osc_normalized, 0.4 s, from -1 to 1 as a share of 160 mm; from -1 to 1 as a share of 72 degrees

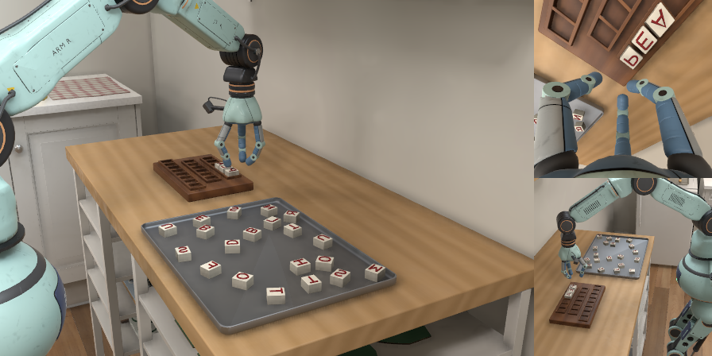R 565 258 958, -1 0 -100, 99 13 -1, 32, tips 0 -41 147, 13 7 147, -13 7 147. Base. Camera 1 -952 1377, 43 84 -33, 89 -46 -1

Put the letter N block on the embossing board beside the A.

[-0.023, -0.654, -0.034, 0.004, 0.002, 0.105, 0.55, 0.000, 0.000, 0.000, 0.000, 0.000, 0.000, 0.000, 0.000, 0.000, 0.000, 0.000, 0.000]
